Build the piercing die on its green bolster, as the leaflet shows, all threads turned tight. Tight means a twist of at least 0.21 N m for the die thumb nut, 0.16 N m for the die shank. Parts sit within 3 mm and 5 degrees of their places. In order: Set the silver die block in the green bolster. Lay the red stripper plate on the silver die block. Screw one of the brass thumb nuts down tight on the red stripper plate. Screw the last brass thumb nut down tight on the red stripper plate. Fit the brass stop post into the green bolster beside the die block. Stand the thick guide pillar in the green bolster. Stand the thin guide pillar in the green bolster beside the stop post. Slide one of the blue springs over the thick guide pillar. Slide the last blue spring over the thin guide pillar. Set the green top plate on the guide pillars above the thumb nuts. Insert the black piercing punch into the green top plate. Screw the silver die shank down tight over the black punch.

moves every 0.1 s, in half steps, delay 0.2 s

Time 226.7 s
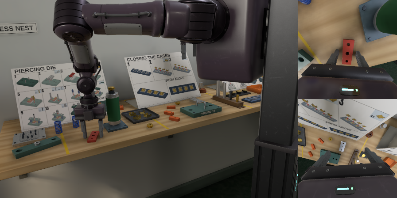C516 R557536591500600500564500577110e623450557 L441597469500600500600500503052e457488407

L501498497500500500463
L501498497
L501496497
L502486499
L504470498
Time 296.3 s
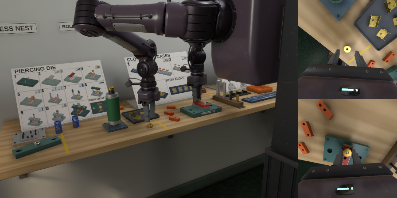C516 R558585538501600500576499565027e626488543 L498588488500600501540499592048e462485433

R502500499500502500500
hold
R504500498500500500513
hold
hold
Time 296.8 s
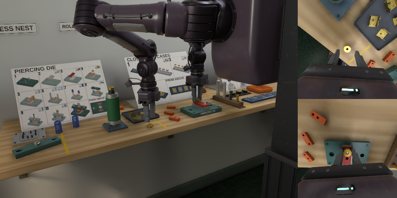C516 R558585538500600500583500556026e626489543 L498588488500600501540499592048e462485433

hold
R502498499
hold
hold
hold
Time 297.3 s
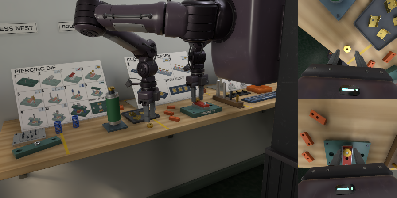C516 R558585538500600500583500556039e626489543 L498588488500600500540499592048e462485433

hold
R500498500
hold
R502500499
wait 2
R504486498 L502498499500492500500
R507472501500500500491 L502498499500480500500
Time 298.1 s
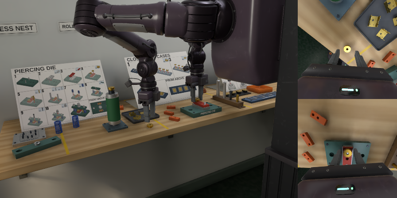C516 R558585538500600500583500556039e626489543 L498588488500600500540499592048e462485433

R526464506500502500500e526476502 L501498497500466500500
R552464512e548460501 L501500497500458500500
R580472522e574460498 L502498499498464501500
R600482525498502501500e587476493 L503498501498476501500
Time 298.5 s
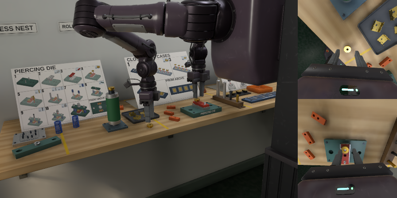C516 R563578539500600501583500555030e632483543 L498588488501600500517499598048e461486433

R607488528498504501500e601490488 L504498500501488502500
R607490528e597494481
R604490527500502500500 L501500497500500500500
R602488528500504500500
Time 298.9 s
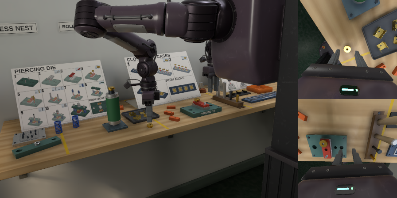C516 R585575546499600500584501554030e654479540 L499588488500600500506500600048e462487433

R604488527
R606490526499502498500
R604488527499504498500
R601490527e566510455
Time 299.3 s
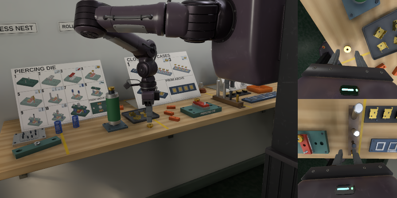C516 R608573552499600500585501552030e675481531 L498588488500600500506500600048e462487433

R590502523502502499500e549510460
R571516518502502499500
R542522509
R515524503
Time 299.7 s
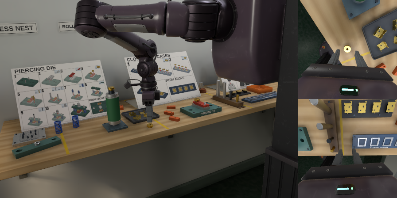C516 R627574558499600500586501550030e688485521 L498588488500600500506500600048e462487433

hold
R499502498
R498498496
L501498497
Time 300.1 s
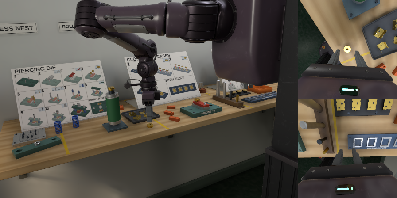C516 R629577559500600500586500550030e689486521 L498588488500600500506500600048e462487433

hold
hold
L499500498
R498498496 L496500497
hold
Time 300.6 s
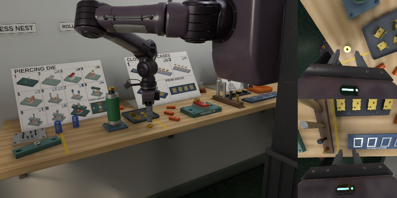C516 R629577558500600500586500550030e689486521 L498588488500600500506500600048e462487433

hold
hold
L501506497
L502514499
R499500498 L501526497
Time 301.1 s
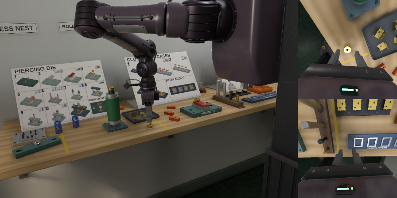C516 R629577558500600500586500550030e689486521 L498588488500600500506500600048e461487433

L499534498
L499530498
L501520497
hold
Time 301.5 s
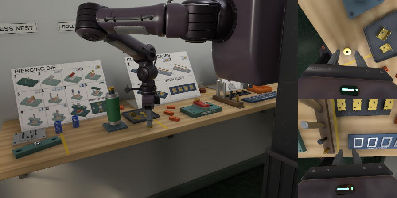C516 R629577558500600500586500550030e689486521 L498594488500600500506500600048e462490435

hold
hold
L499500498500500500460
L499500498500500500460
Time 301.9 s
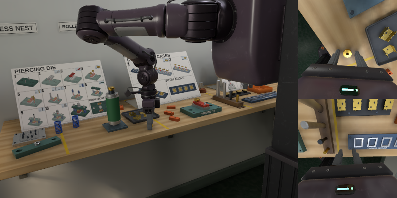C516 R629577558500600500586500550030e689486521 L498596488500600500506500600048e462491435

L501498497500500500460
L501498497
L499498498500500500461
L499500498
hold
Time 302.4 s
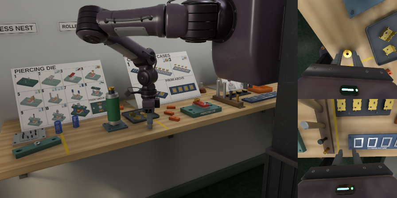C516 R629577558500600500586500550030e689486521 L498596488500600500506500600027e462491435

hold
L502492499
L502480499
L517470507500490500500e504484516
Re496496505 L543466520500472500500e510486540
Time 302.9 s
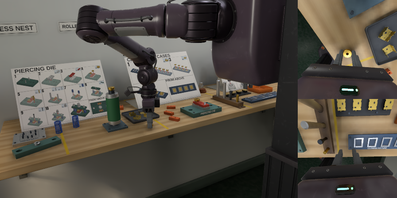C516 R629577558500600500586500550030e689486521 L498594488500600500506500600027e462490435

L568468533500456500500e518490563
L586470544500444500500
L593470549500440500500
L592474548500438500500
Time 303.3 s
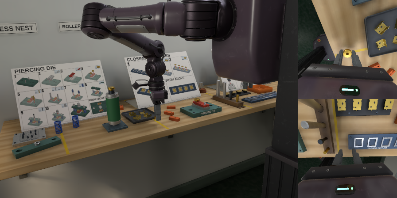C516 R629577558500600500586500550030e689485521 L512587496500600500475500597027e466488447

L592472548500438500500e554492587
L594472547501438497500e568474586
L591472546502438499500e573458579
L591472546500438500500e582456574
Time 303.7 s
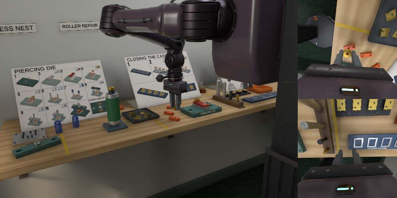C516 R629577558500600500586500550030e689486521 L532582507500600500434500575027e478486466

L591472546500438500500e581474565
L592472548502438499500e583478555
L586480544502440499500e582492549
L576494538500446500500e573514542
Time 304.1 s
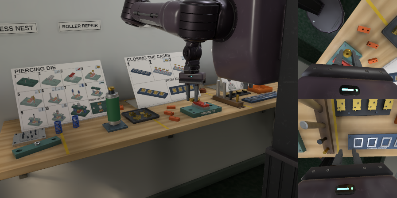C516 R629577558500600500586500550030e689486521 L553576518500600500407500537027e496478481

L553510526502460499500e552522528
L522522511502478499500
L503520501
L496508497502498499500
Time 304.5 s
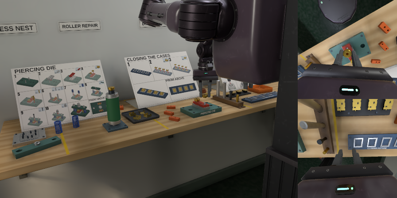C516 R629577558500600500586501550030e689486521 L565578524500600500400500508027e507481487

hold
hold
L501498497500500500500
L501502497
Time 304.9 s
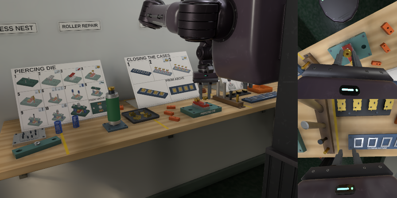C516 R629577558500600500586500550030e689486521 L564579524500600501400500507027e507482487

L499506498
L497508499
L499510498
L500510496
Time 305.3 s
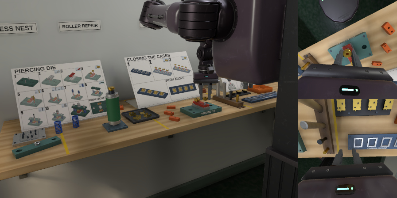C516 R629577558500600500586500550030e689486521 L565580525500600500400500507027e507483487

L500510496
L499510498
L499510498
L501510497
